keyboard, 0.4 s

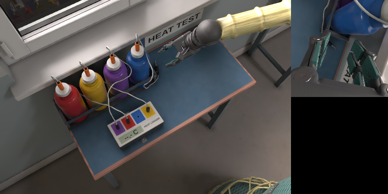R 91 987 616, -54 84 11, -52 -44 73, 49. Base. Camera 1195, 0 92 40, 100 0 0

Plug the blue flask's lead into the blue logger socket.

> a1 f25 w17 i3 q21 l7
